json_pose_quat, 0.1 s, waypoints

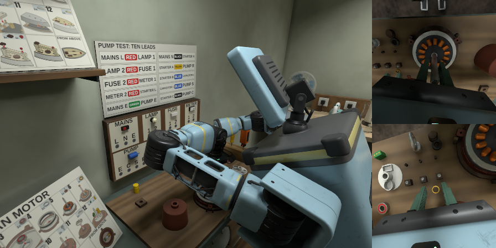R 483 -161 56, -47 -1 -88, -1 100 -1, 38. L 401 0 121, 0 0 -100, 26 97 0, 25. Base. Camera -31 664 651, 63 -70 -33, -74 -67 1
{"right": {"position": [0.483, -0.161, 0.056], "rotation": [0.245, 0.003, -0.970, 0.005], "gripper": 0.038}, "left": {"position": [0.401, 0.000, 0.121], "rotation": [0.001, 0.129, 0.992, 0.001], "gripper": 0.025}, "base": [0.000, 0.000, 0.000]}

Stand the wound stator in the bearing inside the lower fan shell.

{"right": {"position": [0.483, -0.161, 0.057], "rotation": [0.242, 0.006, -0.970, 0.004]}, "left": {"rotation": [-0.002, 0.124, 0.992, 0.002], "gripper": 0.026}, "base": [-0.001, 0.000, 0.000]}
